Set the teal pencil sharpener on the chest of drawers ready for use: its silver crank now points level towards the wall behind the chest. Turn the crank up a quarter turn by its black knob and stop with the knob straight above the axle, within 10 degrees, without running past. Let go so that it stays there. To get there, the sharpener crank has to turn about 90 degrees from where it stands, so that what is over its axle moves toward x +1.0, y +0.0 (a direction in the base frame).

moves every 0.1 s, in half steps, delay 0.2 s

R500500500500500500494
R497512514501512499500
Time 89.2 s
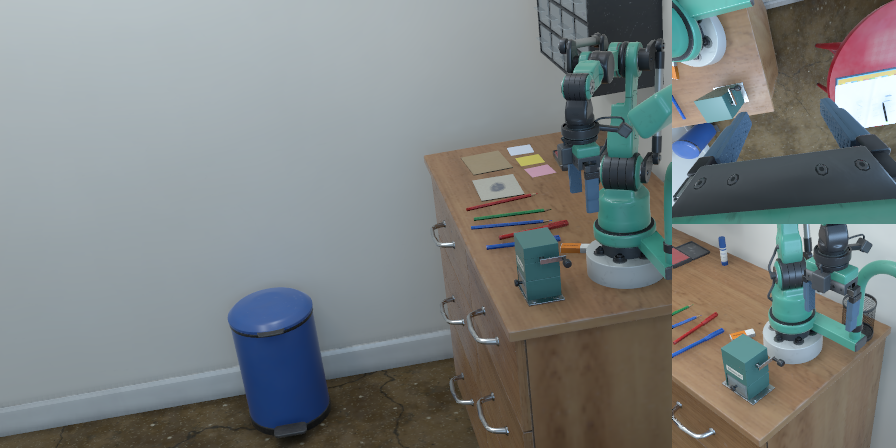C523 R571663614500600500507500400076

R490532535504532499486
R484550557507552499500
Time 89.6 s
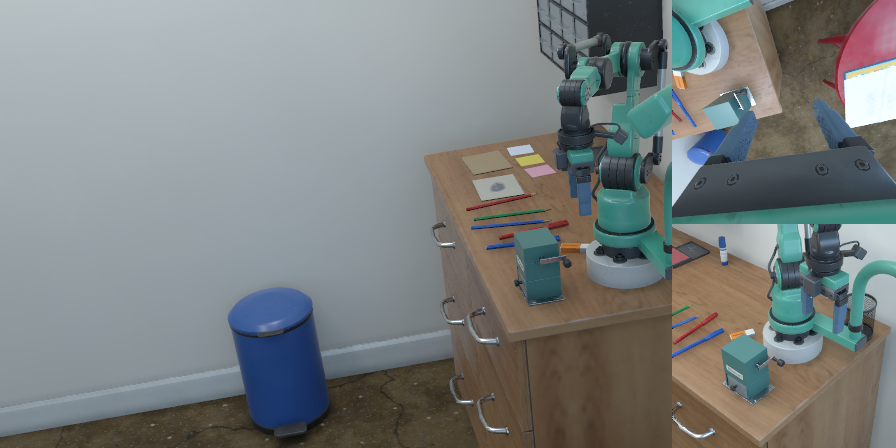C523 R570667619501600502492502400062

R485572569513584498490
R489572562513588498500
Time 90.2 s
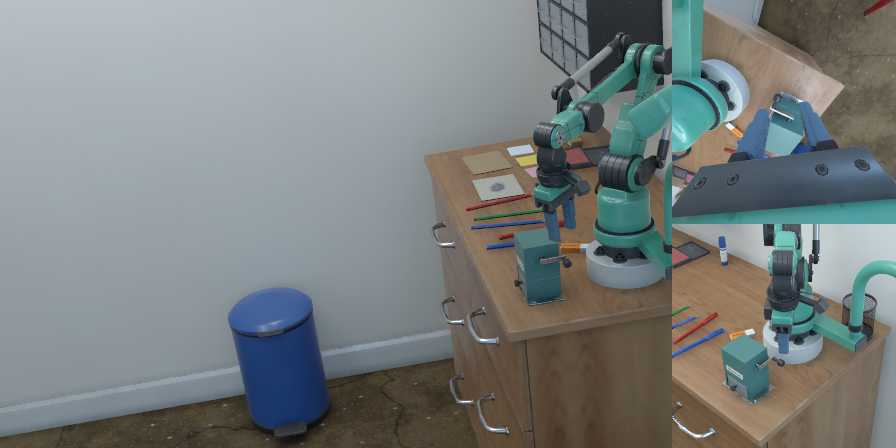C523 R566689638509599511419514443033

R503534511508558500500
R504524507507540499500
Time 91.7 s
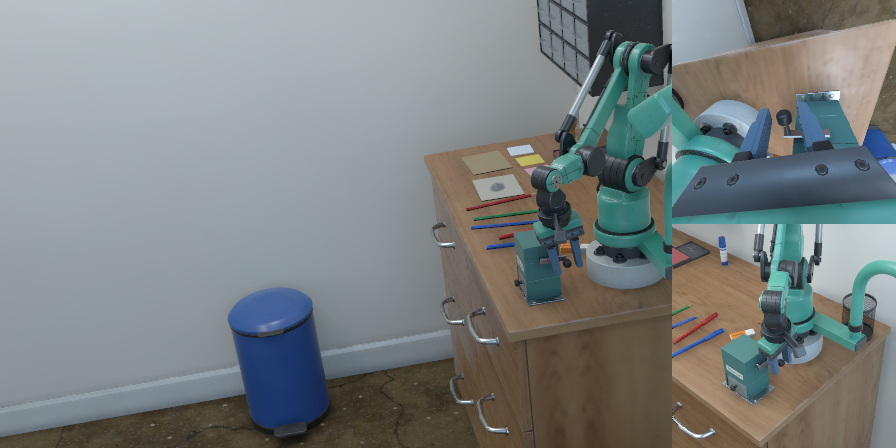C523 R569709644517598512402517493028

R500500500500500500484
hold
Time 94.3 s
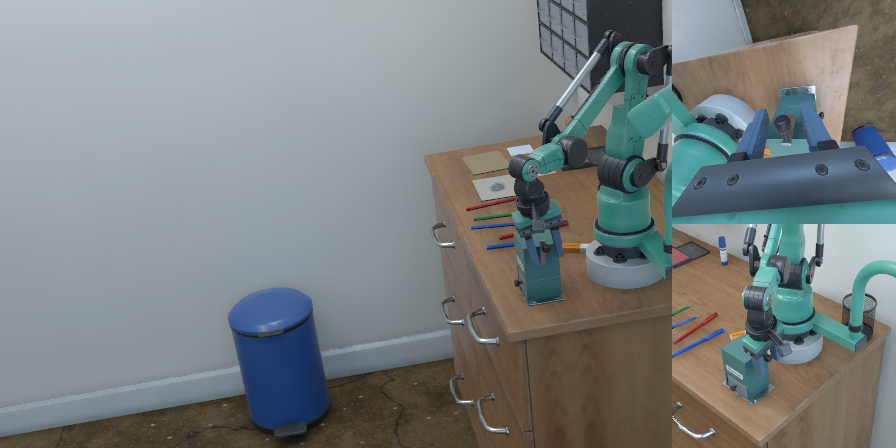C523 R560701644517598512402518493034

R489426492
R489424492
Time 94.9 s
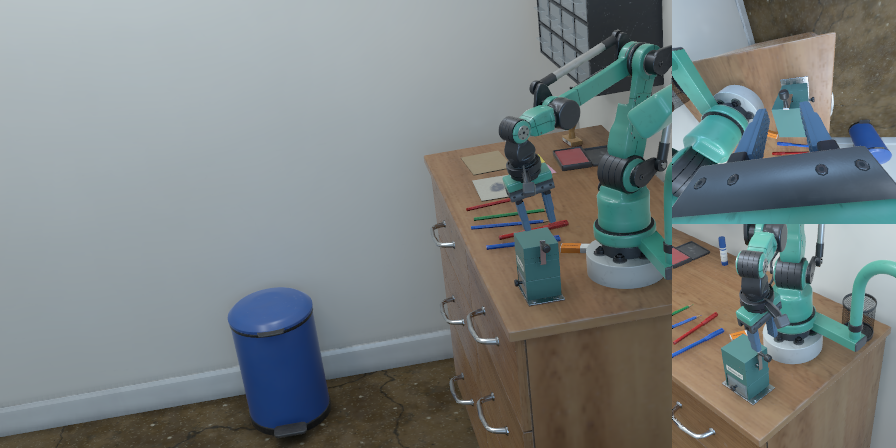C523 R557682641517598512402518493034

hold
hold
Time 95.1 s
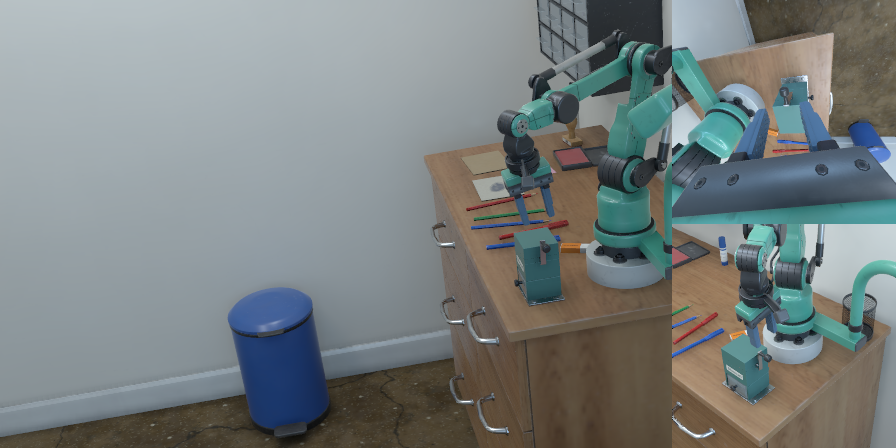C523 R557680641517598512402518493034

hold
hold
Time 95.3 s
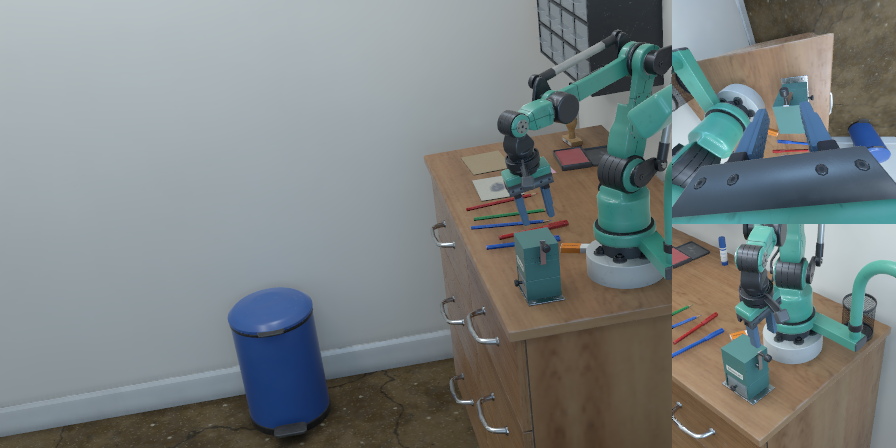C523 R557680641517598512402518493034

hold
hold
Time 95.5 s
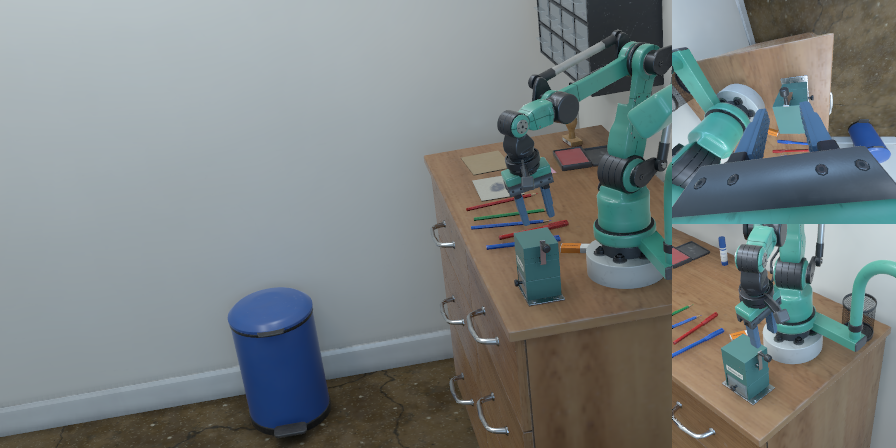C523 R557680641517598512402518493034

hold
hold
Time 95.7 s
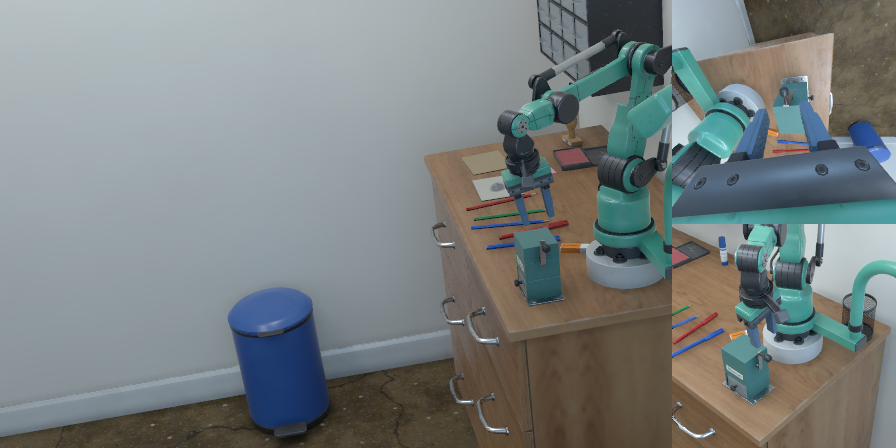C523 R557680641517598512402518493034

hold
hold
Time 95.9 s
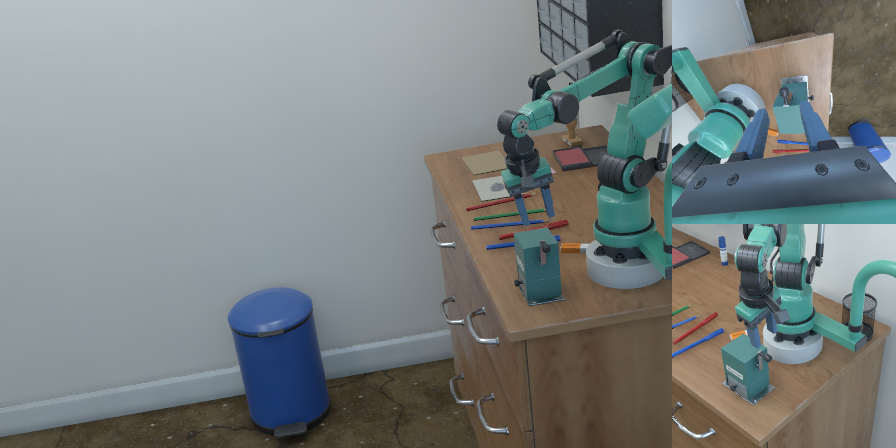C523 R557680641517598512402518493034

done
